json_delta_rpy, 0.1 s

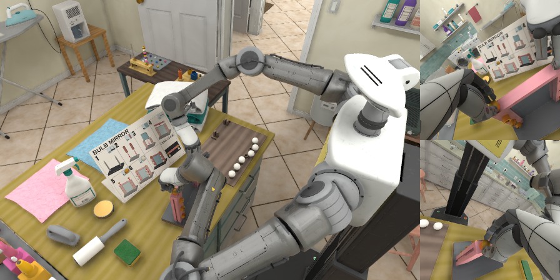R 599 51 245, 0 1 -100, -89 46 0, 14, tips 16 35 135, 26 66 135, 7 65 135, -11 44 71. L 566 235 246, 0 -1 -100, -99 -16 0, 13, tips 16 -37 134, 26 -65 135, 7 -66 136, -11 -43 71. Base. Camera 157 669 1120, 35 -60 -72, -87 -50 -1

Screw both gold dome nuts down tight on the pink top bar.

{"right": {"position": {"x": -0.9, "y": 0.0, "z": -0.2}, "rotation": {"roll": 0.4, "pitch": 0.3, "yaw": -12.1}, "grip": 0.13}, "left": {"position": {"x": -0.2, "y": 0.1, "z": 0.7}, "rotation": {"roll": 0.0, "pitch": 0.4, "yaw": -11.8}}}
